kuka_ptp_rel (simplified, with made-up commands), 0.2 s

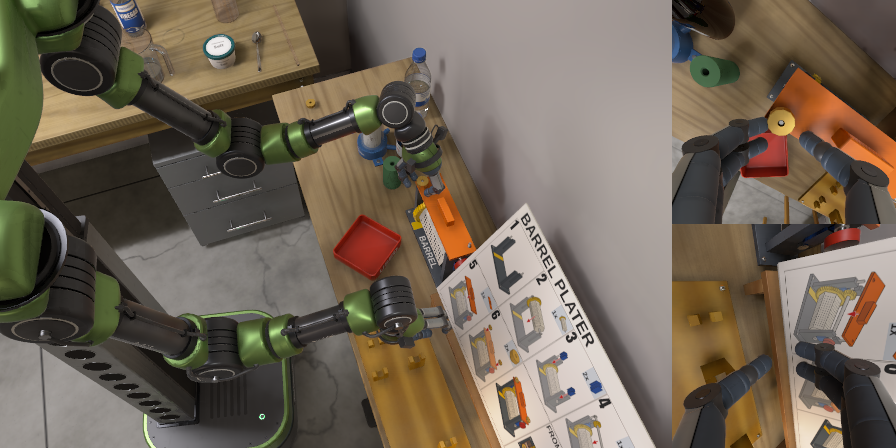R joints -3 16 94 0 -110 -7, 645 -174 123, 63 12 -76, 75 14 64, 23, tips 0 -21 145, 12 20 146, -12 19 147. L joints -3 27 86 28 -84 138, 664 145 167, 0 1 -100, 66 -75 0, 31, tips 0 24 145, 12 -23 146, -12 -23 147. Torso joints 787. Base. Camera 492 -590 1356, -2 49 -87, 99 -9 -7

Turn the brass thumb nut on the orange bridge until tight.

R: PTP_REL {A1 -0.03, A2 0.16, A3 -0.30, A4 -0.01, A5 0.08, A6 0.03}
R: GRIP(23.3)
L: PTP_REL {A1 1.81, A2 0.74, A3 -1.27, A4 0.90, A5 -0.37, A6 -1.71}
L: GRIP(29.8)
L: SET_thumb({thumb_x 0.0, thumb_y 2.0, thumb_z 0.8})
SET_base({forward -0.3, left 0.1, turn_left 0.06})
